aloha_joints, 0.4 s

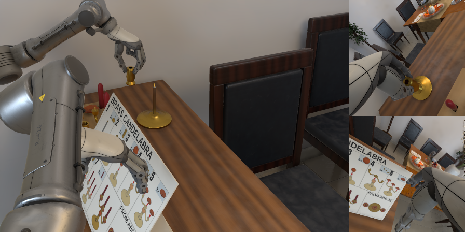R joints 68 57 -47 129 -122 98 -104, 511 -136 289, 1 0 -100, 100 0 1, 104, tips 9 -10 133, 25 112 135, 7 113 135, -11 113 131. L joints 26 51 4 100 56 -85 -1, 655 501 226, 3 1 -100, -96 26 -2, 17, tips 16 -34 134, 26 -66 135, 7 -67 136, -11 -47 60. Torso joints 768. Base. Camera 481 -720 806, 22 82 -53, 97 -25 2
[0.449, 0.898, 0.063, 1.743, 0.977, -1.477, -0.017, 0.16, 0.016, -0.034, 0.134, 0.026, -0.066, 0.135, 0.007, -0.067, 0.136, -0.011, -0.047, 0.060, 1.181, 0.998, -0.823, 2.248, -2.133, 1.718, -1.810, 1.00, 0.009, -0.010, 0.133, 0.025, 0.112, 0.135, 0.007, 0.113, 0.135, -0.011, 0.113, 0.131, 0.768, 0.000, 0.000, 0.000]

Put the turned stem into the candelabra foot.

[0.658, 0.865, -0.051, 1.439, 0.951, -1.383, -0.130, 0.02, 0.017, -0.045, 0.131, 0.025, -0.061, 0.134, 0.007, -0.060, 0.133, -0.011, -0.046, 0.061, 1.181, 0.999, -0.821, 2.251, -2.131, 1.719, -1.808, 1.00, 0.009, -0.010, 0.133, 0.025, 0.112, 0.135, 0.007, 0.113, 0.135, -0.011, 0.113, 0.131, 0.768, 0.000, 0.000, 0.000]
